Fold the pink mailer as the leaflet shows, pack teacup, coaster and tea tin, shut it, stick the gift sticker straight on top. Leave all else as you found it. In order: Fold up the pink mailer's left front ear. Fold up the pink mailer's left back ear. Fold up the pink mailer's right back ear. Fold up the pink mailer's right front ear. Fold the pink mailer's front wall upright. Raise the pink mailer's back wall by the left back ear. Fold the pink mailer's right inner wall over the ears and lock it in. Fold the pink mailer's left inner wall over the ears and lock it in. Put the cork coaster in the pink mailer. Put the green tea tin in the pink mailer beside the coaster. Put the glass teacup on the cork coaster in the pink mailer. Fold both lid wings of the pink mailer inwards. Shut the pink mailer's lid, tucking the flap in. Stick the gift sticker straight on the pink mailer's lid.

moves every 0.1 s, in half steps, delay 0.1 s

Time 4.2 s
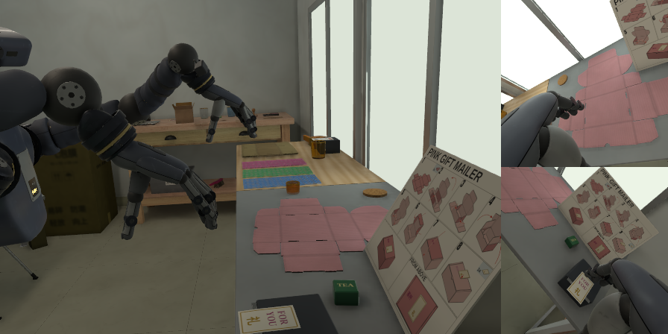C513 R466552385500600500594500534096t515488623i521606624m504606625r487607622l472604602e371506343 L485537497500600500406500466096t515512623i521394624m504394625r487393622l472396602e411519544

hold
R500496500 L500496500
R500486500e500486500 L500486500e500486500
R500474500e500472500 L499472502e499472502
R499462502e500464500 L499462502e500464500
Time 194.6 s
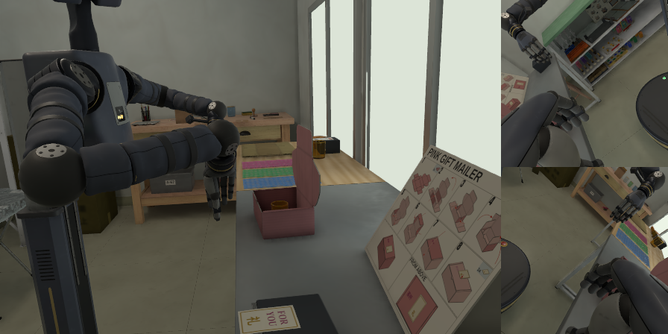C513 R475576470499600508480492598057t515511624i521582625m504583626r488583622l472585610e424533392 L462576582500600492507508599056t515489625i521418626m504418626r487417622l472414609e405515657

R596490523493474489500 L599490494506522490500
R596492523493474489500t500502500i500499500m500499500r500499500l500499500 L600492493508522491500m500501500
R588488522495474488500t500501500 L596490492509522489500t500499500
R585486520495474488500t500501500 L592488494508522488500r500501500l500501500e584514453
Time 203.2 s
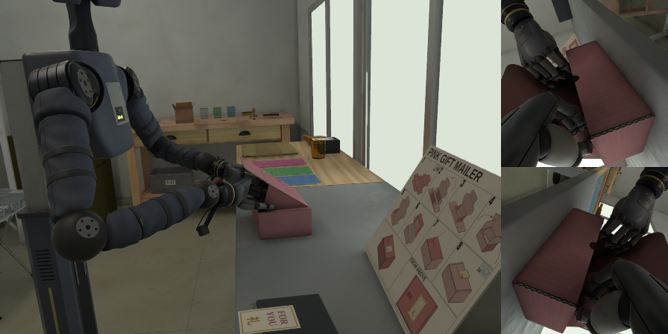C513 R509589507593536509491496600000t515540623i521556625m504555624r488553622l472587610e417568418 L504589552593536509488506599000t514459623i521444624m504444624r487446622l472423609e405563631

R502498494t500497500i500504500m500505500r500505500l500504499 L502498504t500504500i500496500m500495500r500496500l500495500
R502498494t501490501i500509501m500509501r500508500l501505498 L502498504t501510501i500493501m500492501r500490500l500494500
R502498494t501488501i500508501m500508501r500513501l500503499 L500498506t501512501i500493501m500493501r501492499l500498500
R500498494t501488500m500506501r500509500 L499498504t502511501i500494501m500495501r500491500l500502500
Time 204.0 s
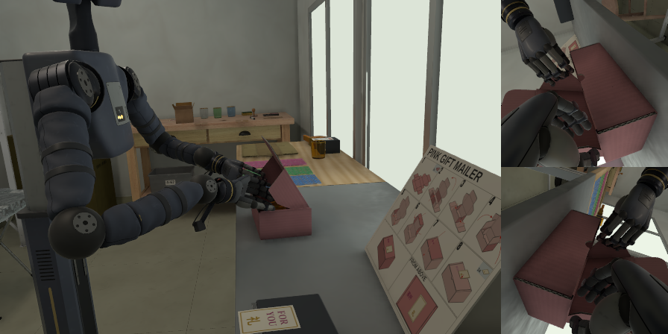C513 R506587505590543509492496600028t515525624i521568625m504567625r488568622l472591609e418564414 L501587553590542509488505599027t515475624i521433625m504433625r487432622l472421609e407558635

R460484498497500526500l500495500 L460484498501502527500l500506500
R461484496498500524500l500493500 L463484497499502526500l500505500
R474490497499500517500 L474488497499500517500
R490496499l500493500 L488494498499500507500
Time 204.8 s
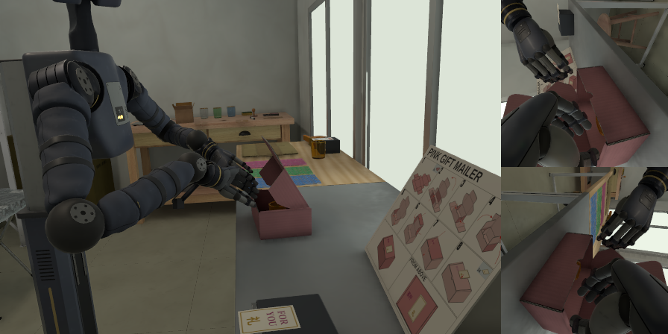C513 R495583504578562508492498600027t515526624i521568625m504567625r488568622l472575609e420560409 L490583552578562508488503599027t515475624i521433625m504432625r487432622l472430609e413549641

L500500500t535479495i502469499m500482504r500490502l500497500
Lt549460480i504448489m500451500r498466501l496485499
Lt539446464i505441475m500435488r496440488l491469492
Lt507443456i504458475m501443478r496444480l490457481
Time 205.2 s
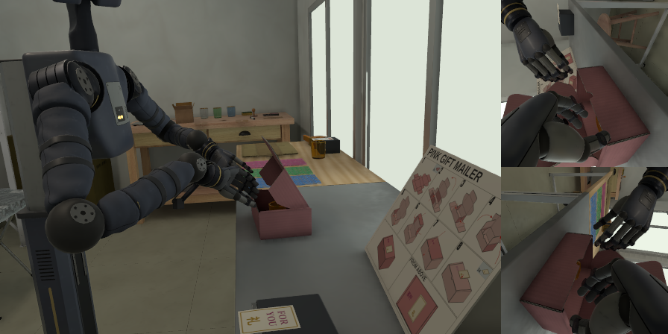C513 R495583504578562508492497600027t515526624i521568625m504567625r488568622l472570609e420560409 L491583552578562508488503599035t551455619i523400624m504409630r487418624l471424610e412549641

Lt489459468i502480484r498466481l493466479
Lt489479483i500492492m501488490l497484487
Lt494494495m500491491r499491491l499495494
R501498498t500499500i500501500m500501500r500501500l500501500 Lt497499500i500498498l499496496
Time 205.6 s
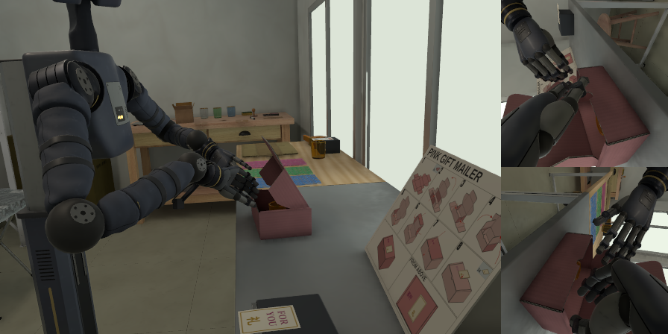C513 R495583504578562508492497600027t515526624i521568625m504567625r488568622l472570609e420560409 L491583552578562508488503599027t559398575i527359599m504353608r483362604l461381589e412549641

R502492486506508508500 L497506500498502509500
R503482469514516517500i500501500m500502500r500502500 L493514502493504520500m500499499
R504478459519520521500t500499500i500501500l500501500 L493516502491504526500
R505476457518522523500t500498500i500501500m500502500r500502500l500502500 L493516502491504526500
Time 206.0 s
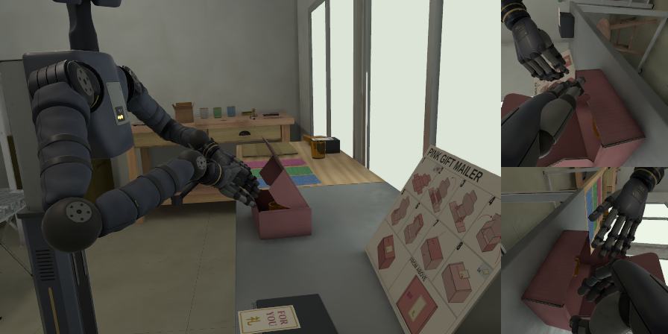C513 R496581500575566506499492600029t515525624i521569625m504569625r488569622l472571609e419558407 L490585552573568505489505599030t556396574i527356597m504346602r482355598l460377585e414547643

R506476458518522523500i500501500 L492516504491506526500
R508476462518522523500t500498500i500502500m500502500r500502500l500502500e490488487 L492516504491506529500
R513474469516522521500 L493516502490504528500
R517472477514524520500t500498500i500502500m500502500r500502500l500502500 L493518502491504526500
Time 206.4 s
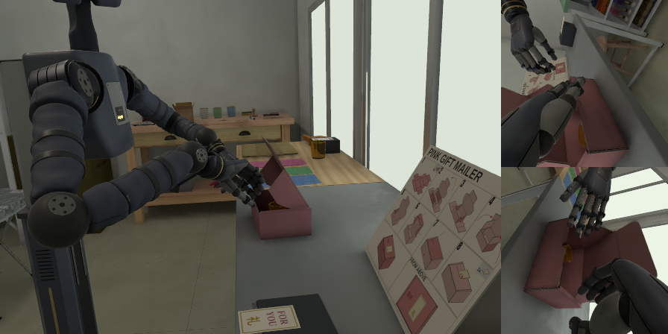C513 R497577491563578505518480596033t515523624i521570625m504571625r488571622l472573609e416554403 L487589552558581497492510599030t556396574i527356597m504346602r482355598l460377585e419540645

R524470487514526517500 L493518502491504526500
R529466496513528516500t500498500i500502500m500502500r500502500l500502500 L494518500488504527500
R533464501511530517500 L497518497485504524500
R535464506511530517500t500498501i500502500l500502500 L500516494483502523500
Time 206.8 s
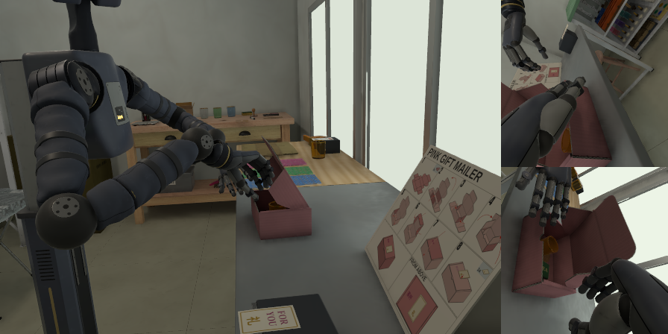C513 R501570488551586503539473588037t515521624i521573625m504573625r488573622l472575609e420556406 L485593552540591488492516598030t556396575i527357597m504346602r482355598l460377585e422536646

R536464507510530516500i500501500 L502516491480500520500
R536464507510530516500t500498500i500502500m500502500r500502500 L505516488479500516500
R536464507510528516500i500501500 L507516485477498515500
R536464507511528515500i500501500l500502500 L509516484474498515500
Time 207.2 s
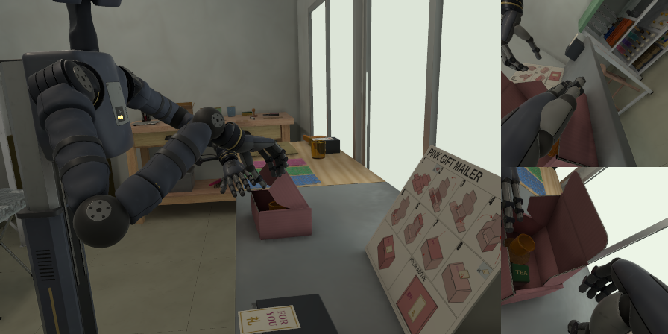C513 R509562489539592500562474574040t515519625i521574625m504574625r488575622l472577609e431560416 L485597550527593475490529595030t556396575i527357597m504346602r482355598l460377585e424537644

R536462507511530515500t500499500i500501500m500501500r500501500 L510514485474498515500
R535462506510530516500t500498500i500502500m500502500r500502500l500502500 L510514485476496513500
R535464506510530516500 L510516485477496512500
R536464507510530516500t500498500i500502500m501502500r500502500l501502500 L512516486478496510500
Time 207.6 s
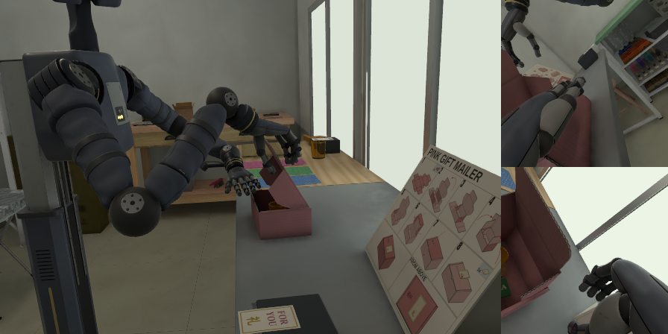C513 R516554490527596500580477556044t515518624i521576625m503576625r488577622l472579609e443560426 L487600546518589457484545588030t556396575i527357597m504346602r482355598l460377585e423546640

R534466513511528515500 L518514491486492507500e500524482
R530470520510526513500t501498500i500502500m500502500r500502500l500502500 L524514497493490505500
R520476541505522512500t501498500i500502500m500502500r500502500l500502500 L524514499496488502500
R511482562502520510500t500498500 L521514500500488500500
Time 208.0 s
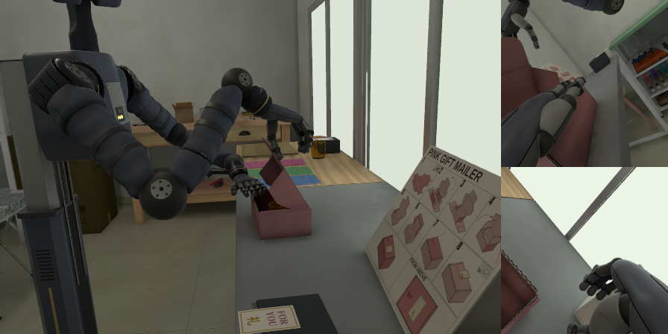C513 R523547493516599503592484535048t515516624i521578625m504578626r488579622l473581609e454556436 L491603543515584448477554581030t556396575i527357597m504346602r482355598l460377585e422552635

R501488582500516506500t500497500i500503500m500502500r500503500l500503500 L517514501500492500500
R497492597500514503500i500502500r500502500l500502500e536474562 L514516502500494500500
R494494603499512504500t500496500i500503500m500503500r500503500l500503500e542454546 L507518501
R493496599499512504500e545442540 L503518500501498498500
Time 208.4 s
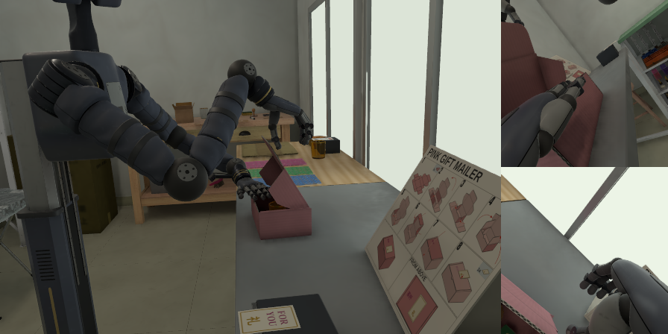C513 R524544511510599503597489522053t515513624i521581625m504581626r488582622l472584609e463551451 L495607544518584449471554579030t556396575i527357597m504346602r482355598l460377585e422555633

R495498564t500498500e528460526 L500514500
R499500523500502500500e509486511 L497512500
Re502498501
hold
